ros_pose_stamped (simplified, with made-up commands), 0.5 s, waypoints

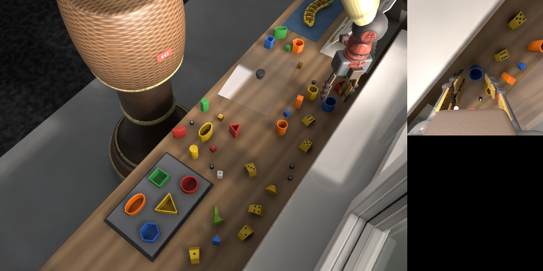R 642 345 829, 0 0 -100, -58 -81 0, 54. Base. Camera 859 -409 1684, -39 34 -85, 68 74 -2
pose: {position: {x: 0.6424, y: 0.3445, z: 0.8294}, orientation: {x: 0.953, y: -0.304, z: -0.001, w: 0.002}}
gripper: {position: 0.0535}
base: {forward: 0.0000, left: 0.0000, turn_left: 0.000}

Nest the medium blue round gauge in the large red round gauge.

pose: {position: {x: 0.6424, y: 0.3420, z: 0.8292}, orientation: {x: 0.952, y: -0.306, z: 0.000, w: 0.005}}
base: {forward: 0.0003, left: 0.0001, turn_left: 0.000}
